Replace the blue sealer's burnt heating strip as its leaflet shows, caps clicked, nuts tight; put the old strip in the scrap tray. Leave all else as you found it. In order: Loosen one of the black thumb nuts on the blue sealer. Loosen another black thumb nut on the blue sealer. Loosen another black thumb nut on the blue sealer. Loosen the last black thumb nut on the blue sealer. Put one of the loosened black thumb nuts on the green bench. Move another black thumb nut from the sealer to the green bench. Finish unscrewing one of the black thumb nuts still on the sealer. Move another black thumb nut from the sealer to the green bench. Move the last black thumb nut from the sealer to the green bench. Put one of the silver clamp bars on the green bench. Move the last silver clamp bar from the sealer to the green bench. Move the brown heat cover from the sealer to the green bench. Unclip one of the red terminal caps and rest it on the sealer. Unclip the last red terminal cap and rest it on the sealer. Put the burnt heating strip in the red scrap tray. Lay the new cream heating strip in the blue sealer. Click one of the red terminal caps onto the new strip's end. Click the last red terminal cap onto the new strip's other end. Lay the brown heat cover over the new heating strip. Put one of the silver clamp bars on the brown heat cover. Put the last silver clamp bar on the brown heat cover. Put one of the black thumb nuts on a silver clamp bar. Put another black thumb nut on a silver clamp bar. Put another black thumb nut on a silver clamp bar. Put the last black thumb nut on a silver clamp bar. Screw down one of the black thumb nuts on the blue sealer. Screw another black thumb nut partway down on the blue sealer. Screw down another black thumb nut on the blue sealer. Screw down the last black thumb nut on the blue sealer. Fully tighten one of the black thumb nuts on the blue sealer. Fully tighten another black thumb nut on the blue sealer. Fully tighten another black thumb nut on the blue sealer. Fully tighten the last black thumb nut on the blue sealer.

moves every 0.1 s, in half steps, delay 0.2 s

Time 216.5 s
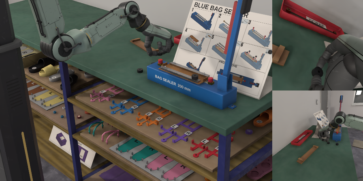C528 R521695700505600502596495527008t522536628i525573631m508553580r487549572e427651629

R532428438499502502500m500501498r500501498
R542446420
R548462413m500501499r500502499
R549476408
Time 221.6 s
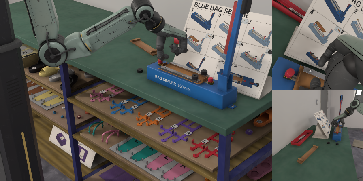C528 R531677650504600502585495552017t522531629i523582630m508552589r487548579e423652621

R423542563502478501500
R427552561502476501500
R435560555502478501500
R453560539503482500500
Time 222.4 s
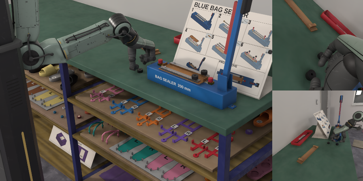C528 R500697675503600503564496577017t522531629i523582630m508552589r487548579e404651614

hold
hold
R502508501
R502516504
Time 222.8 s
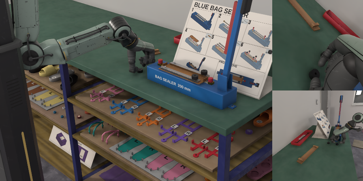C528 R500700676503600504562495578017t522531629i523582630m508552589r487548579e404651614

R500518503
R500514500t500502500i500498500
R500510500t500505500i501495500
hold
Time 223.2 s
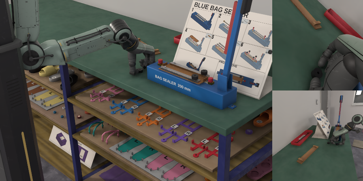C528 R500703676503600504563495578017t522531629i523582630m508552589r487548579e404651614

R500504500i501495500
Ri500495500
Rt500501500i500495500
Rt500499500i500499499
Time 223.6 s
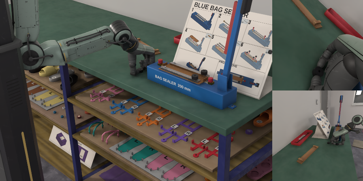C528 R500703676503600504563495578010t522535628i524576630m508552589r487548579e404651614

Rt501502499i501497498m500500497r500500498
Rt501506498i501494497m500499496r500500496
R500498500i501493497
R500494500t500508498i501491497m500500496r500500496
R500486500m500500496r500500497
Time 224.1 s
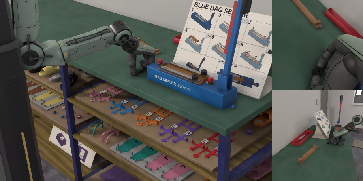C528 R500703676503600504563495578008t523536628i524574630m508552586r487549577e404651614

R500476500m500500496r500500497
R503460497t501508497m500500496r500501497
R509446495m500500496r500501497
R524434486499504502500
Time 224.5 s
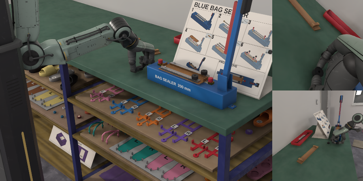C528 R500700676503600504563495578007t522536628i524574630m508551582r487549573e404651614

R539428475499506502500m500501497r500501497
R555438465500506500500
R565454458500506500500
R573470451499508502500m500502499r499502499
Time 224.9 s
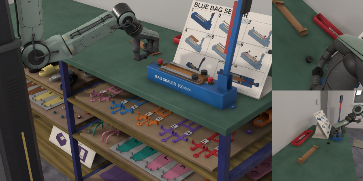C528 R506685672503600504565495576008t522536628i524574631m508552577r487550569e409652617

R577484449499508502500
R579498451500508500500
R574508454498508499500
R556514463498508499500
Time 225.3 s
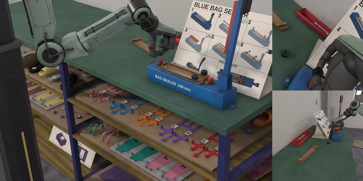C528 R523679661503600504569495572009t522536628i524574631m508554576r486552568e422652621

R536520475498506499500
R517516488498504499500
hold
hold
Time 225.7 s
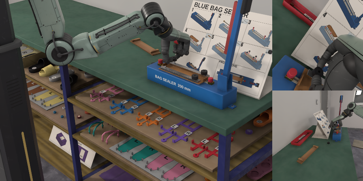C528 R533682654503600504572496569009t522536628i524574631m508554576r486552568e431651621

hold
hold
R500502500
R500504500
R500506500
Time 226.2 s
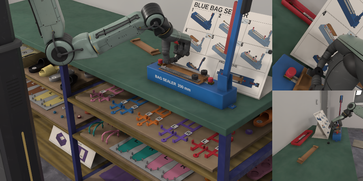C528 R534683653503600503573496568009t522536628i524574631m508554576r486552568e431651621

R500506500
R500508500
R500510500
hold
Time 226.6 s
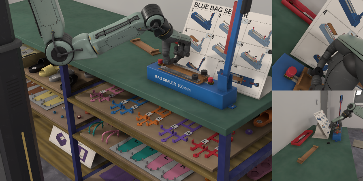C528 R534684653503600503573495568009t522536628i524574631m508554576r486552568e431651621

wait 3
R500502500t500504498i501496498
R500504500t500501500i500499500
Rt500499500i500501500
hold
Rt500498500i500501500
Rt500498500i500501500
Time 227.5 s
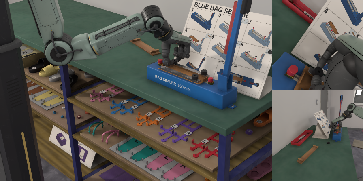C528 R534685653503600503573495568010t522536629i524575631m508554576r486552568e431651621

R499502502t500494501i499505499m500500501r500500501
R497500500t500493501i499506499m500499506r500498505
R498490499t500493500i499505500m500500507r500499506
R496478502t501495500m500500507r500499506
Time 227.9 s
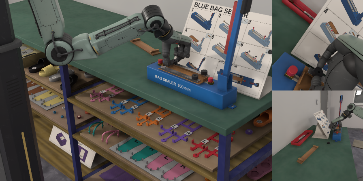C528 R534685653503600503573496568012t522534628i524576631m508554576r486552568e431651621

R490468515501508498500t501499499i500501500m500500506r501499506
R482470535501518498500t500502500m500499505r501498505
R469484557500522500500t500504500m500499504r501498504
R457500571500526500500m500499503
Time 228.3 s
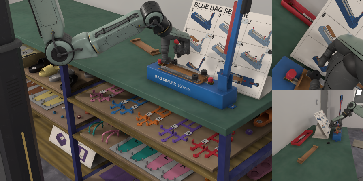C528 R533681654503600503574496568022t522527629i523581630m508554584r486551574e430651621

R455514577500528500500
R457526576500526500500
R456536573500524500500
R460544568501522498500
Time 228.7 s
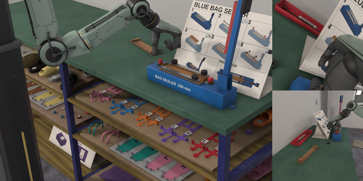C528 R525680669504600502586495550018t523530629i523582630m508552589r487548579e422652622

R466554560503522500500
R472562550502520501500
R482556532500514500500
R490544515501508498500
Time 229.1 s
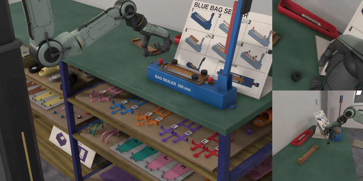C528 R516690684505600501594495534017t523531629i523582630m508552589r487548579e418652621

R496526505503504500500
hold
hold
R500500500
